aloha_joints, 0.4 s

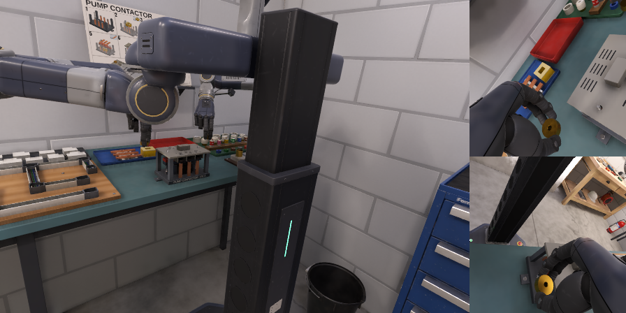R joints 43 99 -94 92 136 -91 -97, 368 -134 136, -1 0 -100, -82 58 1, 20, tips 14 28 124, 24 63 125, 6 64 126, -10 43 56, -22 42 51. L joints 61 96 -84 135 69 -66 54, 366 123 135, -1 0 -100, -89 45 1, 20, tips 15 -29 124, 24 -64 125, 6 -64 124, -10 -43 56, -22 -42 51. Torso joints 538. Base. Camera -472 450 390, 71 -63 -31, -63 -77 9
[1.066, 1.677, -1.471, 2.357, 1.211, -1.152, 0.939, 0.21, 0.015, -0.029, 0.124, 0.024, -0.064, 0.125, 0.006, -0.064, 0.124, -0.010, -0.043, 0.056, -0.022, -0.042, 0.051, 0.742, 1.726, -1.634, 1.599, 2.372, -1.583, -1.697, 0.21, 0.014, 0.028, 0.124, 0.024, 0.063, 0.125, 0.006, 0.064, 0.126, -0.010, 0.043, 0.056, -0.022, 0.042, 0.051, 0.538, 0.000, 0.000, 0.000]

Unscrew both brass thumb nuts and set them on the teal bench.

[1.222, 1.600, -1.507, 2.249, 1.447, -0.981, 0.306, 0.05, 0.016, -0.049, 0.118, 0.022, -0.057, 0.123, 0.006, -0.055, 0.121, -0.010, -0.042, 0.057, -0.021, -0.042, 0.051, 0.886, 1.722, -1.658, 1.652, 2.367, -1.431, -1.551, 0.05, 0.016, 0.042, 0.120, 0.023, 0.057, 0.123, 0.006, 0.056, 0.123, -0.011, 0.043, 0.056, -0.022, 0.041, 0.051, 0.537, 0.000, 0.000, 0.000]
